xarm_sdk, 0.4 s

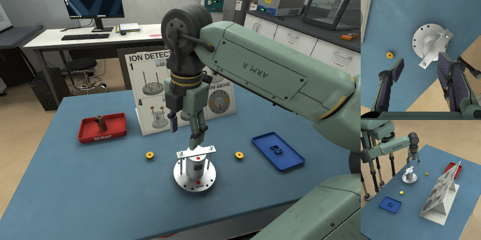R 561 -73 170, 0 0 -100, -78 -63 0, 66. Base. Head -9 40. Camera 240 -13 489, 76 -11 -64, -15 -99 0
arm.set_servo_cartesian([561.1, -73.1, 169.7, -179.9, 0.1, -51.0])
arm.set_gripper_position(465)
base.move(0.0, 0.0, 0.0)
head.move(-8.6, 40.0)

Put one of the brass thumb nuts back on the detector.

arm.set_servo_cartesian([601.3, -12.7, 169.1, -180.2, 0.2, -3.4])
base.move(-0.1, -0.1, 0.0)
head.move(-8.5, 40.0)
